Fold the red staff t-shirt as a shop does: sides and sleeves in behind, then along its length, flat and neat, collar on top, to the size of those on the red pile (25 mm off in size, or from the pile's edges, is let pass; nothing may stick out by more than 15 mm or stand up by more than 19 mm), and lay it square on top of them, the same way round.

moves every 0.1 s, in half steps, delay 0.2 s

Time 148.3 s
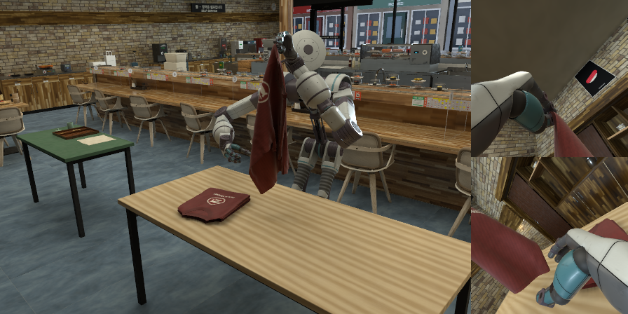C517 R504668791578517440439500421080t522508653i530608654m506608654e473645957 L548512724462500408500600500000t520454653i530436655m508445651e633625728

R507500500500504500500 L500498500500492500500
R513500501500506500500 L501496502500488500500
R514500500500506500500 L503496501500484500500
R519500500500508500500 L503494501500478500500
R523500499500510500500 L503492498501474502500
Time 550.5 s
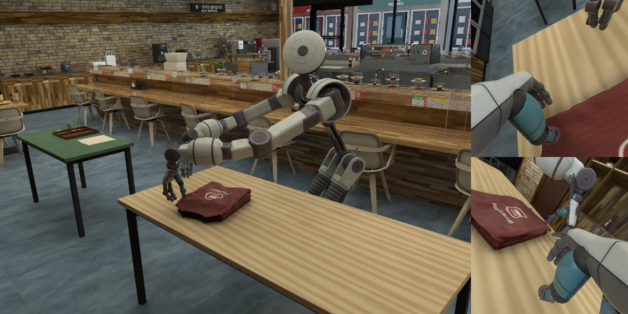C517 R420701815496598479485479403060t522517653i530598654m506598654e501647932 L414706741534592479578460453056t521480653i530404654m506403654e526635728

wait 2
L500500500
hold
L500502500
L503506498
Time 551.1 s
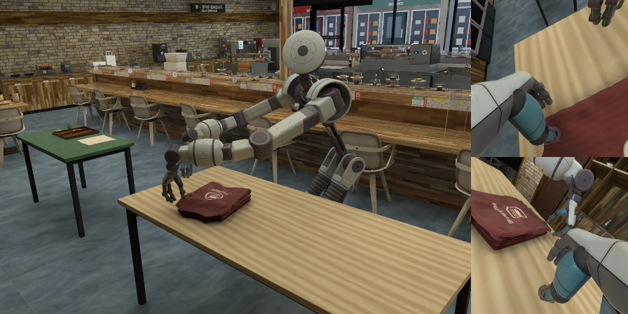C517 R420701815496598479485479403060t522517653i530598654m506598654e501647932 L414706739534592480579461452056t521480653i530404654m506403654e526635727

L505510497e506500491
L505510497e508498490
L505508497e508504495
L505508497501500502500e508508495
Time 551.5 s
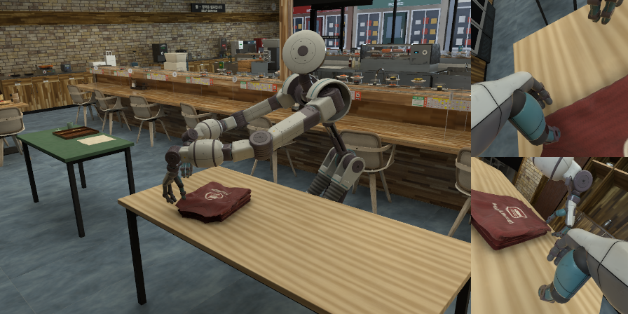C517 R420701815496598479485479403060t522517653i530598654m506598654e501647932 L415708739534592480579461452056t521480653i530404654m506403654e527635726

L503508498
hold
L501502502
hold
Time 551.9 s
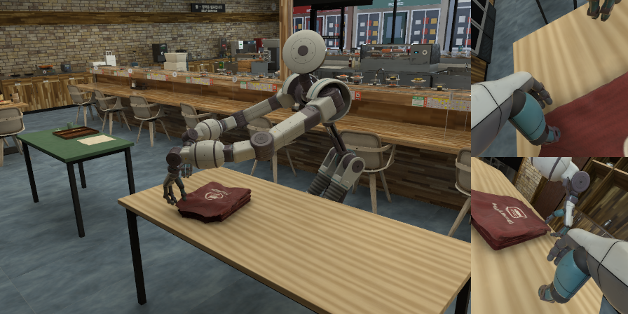C517 R420701815496598479485479403060t522517653i530598654m506598654e501646932 L416709738533592480579462452056t521480653i530404654m506403654e528636726

hold
L503500498499500498500t500495500i500503500m500503500
L507500496t500492500i500507500m500507500
L508500495499500498500t500489500i500510500m500510500
